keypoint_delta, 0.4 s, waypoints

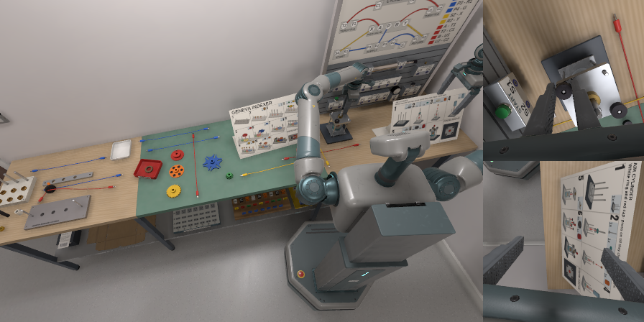R 902 846 880, 0 100 0, -2 0 100, 128. L 520 1036 1061, 0 100 0, -8 0 -100, 25. Base. Camera 1192, -7 82 57, 100 8 0

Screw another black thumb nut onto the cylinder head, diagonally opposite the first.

R500500500 L500500502486500534514500462 B500500500
